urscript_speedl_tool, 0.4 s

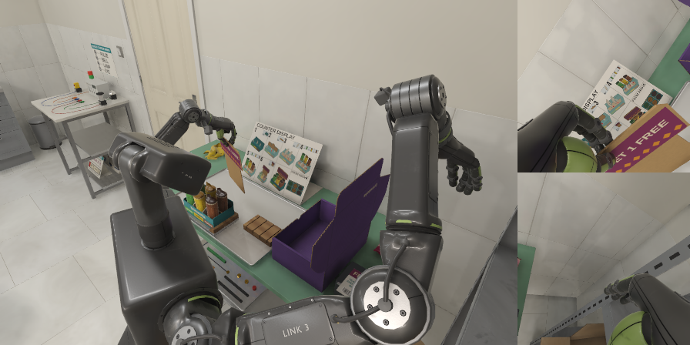R 332 357 490, 0 100 0, 96 0 27, 96, tips 15 -12 123, 21 106 124, 4 106 125, -12 107 122, -28 105 102. L -135 553 1093, 7 96 27, -87 19 -46, 0, tips 15 -40 124, 24 -54 125, 6 -54 125, -10 -43 56, -22 -41 51. Base. Camera 1732, -1 54 84, 100 2 0

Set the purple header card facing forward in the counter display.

speedl(in_tool([0.000, 0.000, 0.000, 0.00, 0.00, 0.00]), a=5) # right
rq_move(0) # right
set_thumb([0.000, 0.000, 0.000]) # right
set_index([0.000, 0.000, 0.000]) # right
set_middle([0.000, 0.000, 0.000]) # right
set_ring([0.000, 0.000, 0.000]) # right
set_little([0.000, 0.000, 0.000]) # right
speedl(in_tool([-0.092, 0.039, 0.033, -0.64, -0.05, -0.58]), a=5) # left
rq_move(254) # left
set_thumb([0.000, 0.000, 0.000]) # left
set_index([0.000, 0.000, 0.000]) # left
set_middle([0.000, 0.000, 0.000]) # left
set_ring([0.000, 0.000, 0.000]) # left
set_little([0.000, 0.000, 0.000]) # left
set_base([0.000, 0.000, 0.000])
